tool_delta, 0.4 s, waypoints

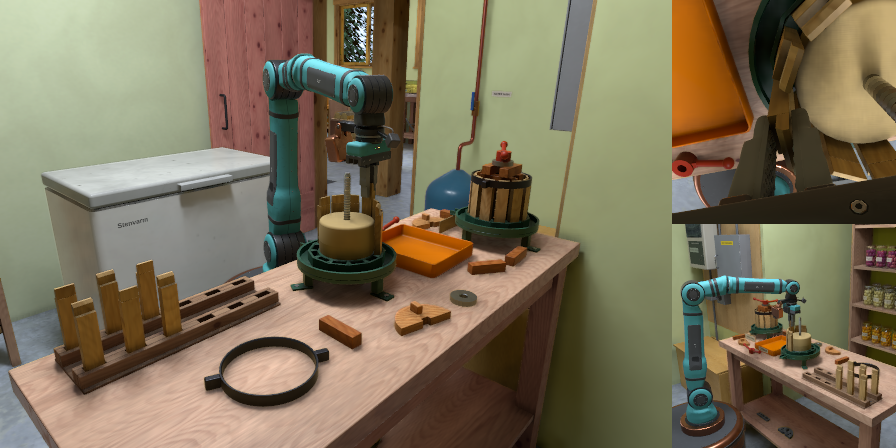R 78 287 1095, 1 100 1, -68 1 -73, 13. Base. Camera 500, 0 32 95, 100 0 0

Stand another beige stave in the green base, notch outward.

R499501524500500500487
